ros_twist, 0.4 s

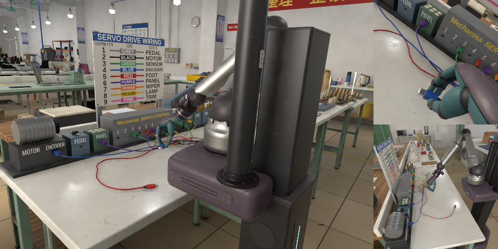R 423 -103 58, -5 20 -98, 98 18 -2, 10, tips 15 35 124, 24 60 125, 7 61 125, -10 43 56, -22 42 51. Base. Camera -305 611 403, 63 -74 -25, -75 -66 4

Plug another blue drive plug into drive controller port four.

twist: {linear: {x: 0.059, y: -0.002, z: 0.034}, angular: {x: -0.01, y: -0.01, z: -0.93}}
gripper: {position: 0.000}
thumb: {thumb_x: -0.002, thumb_y: -0.017, thumb_z: 0.009}
index: {index_x: 0.000, index_y: 0.008, index_z: 0.003}
middle: {middle_x: 0.000, middle_y: 0.007, middle_z: 0.005}
ring: {ring_x: 0.000, ring_y: 0.000, ring_z: 0.000}
little: {little_x: 0.000, little_y: 0.000, little_z: 0.000}
cmd_vel: {linear: {x: 0.000, y: 0.000}, angular: {z: 0.000}}
